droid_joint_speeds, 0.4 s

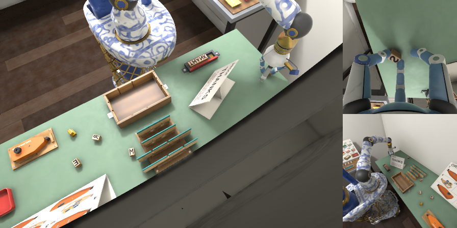R joints -52 61 -38 64 40 67 141, 550 341 26, -3 4 -100, -60 -80 -1, 33, tips 0 -31 146, 30 17 147, -6 6 146. Torso joints 467. Camera 737 -255 736, -34 21 -91, 59 81 -3

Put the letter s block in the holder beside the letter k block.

[0.00, -0.08, 0.01, 0.05, -0.01, 0.01, -0.07, 0.87, 0.000, 0.000, 0.000, 0.000, 0.000, 0.000, 0.000, 0.000, 0.000, 0.000]
